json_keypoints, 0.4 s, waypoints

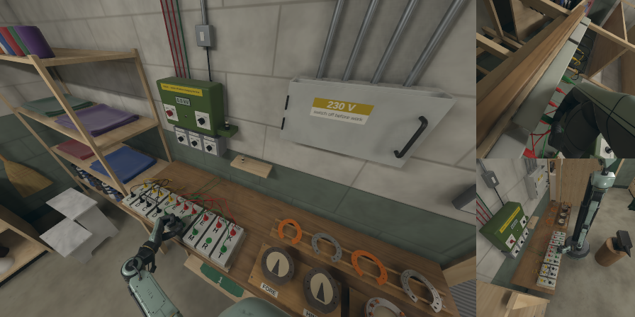R 530 -332 87, -41 -89 -18, 91 -42 2, 0, tips 21 46 129, 25 65 132, 8 52 81, -13 49 73. Base. Head -62 38. Camera 67 -74 839, 37 -70 -61, -88 -47 0
{"arm": {"points": [580.3, -225.2, 108.4, 521.4, -328.1, 87.1, 539.6, -336.5, 87.5], "thumb": [21.4, 45.9, 129.4], "index": [24.6, 65.3, 132.2], "middle": [8.3, 52.4, 81.4], "ring": [-13.4, 48.7, 73.2]}, "base": [0.0, 0.0, 0.000], "head": [-1.083, 0.664]}

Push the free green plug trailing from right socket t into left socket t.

{"arm": {"points": [579.9, -227.4, 110.5, 519.9, -329.7, 89.2, 539.5, -338.9, 89.3], "thumb": [21.4, 39.9, 129.4], "index": [23.6, 73.2, 131.6], "middle": [8.3, 52.5, 83.1], "ring": [-13.4, 48.7, 74.4]}, "base": [0.1, 0.0, 0.000]}
